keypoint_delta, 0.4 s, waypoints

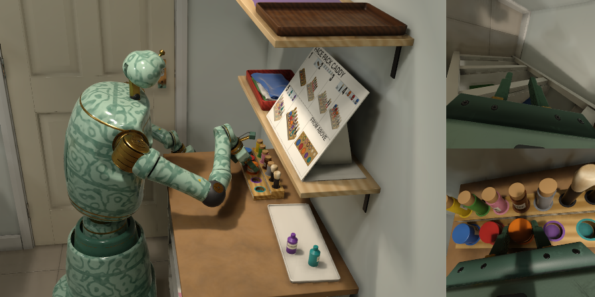R 165 1063 1804, 61 77 22, 31 2 -95, 44. L -82 1273 2098, 56 83 9, 81 -57 13, 35. Base. Camera 1896, 2 48 88, 100 -4 0

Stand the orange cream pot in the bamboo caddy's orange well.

R500507500503501490497500509 L500500500 B500500500
